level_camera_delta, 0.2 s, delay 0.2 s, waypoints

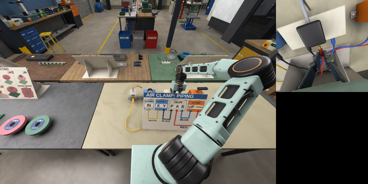R 310 648 463, -1 96 -27, 100 0 -3, 15. Base. Head 0 49. Camera 729, 0 75 66, 100 0 0

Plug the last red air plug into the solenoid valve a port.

R502515502500497500485 B500500500 E495500
